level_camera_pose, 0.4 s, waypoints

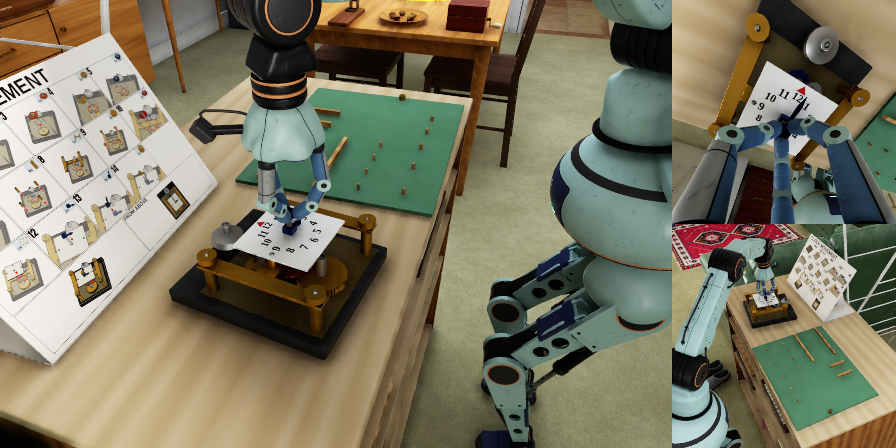R -65 368 510, -1 100 1, 42 0 91, 8, tips 0 -11 144, 12 7 145, -12 3 144. Base. Camera 500, -1 61 79, 100 1 0
R484592378499600501542500591008t500500500i500500500m500500500 B500500500

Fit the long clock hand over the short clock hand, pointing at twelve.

R484596378499600501542500591010t500517490i473486480m527493483
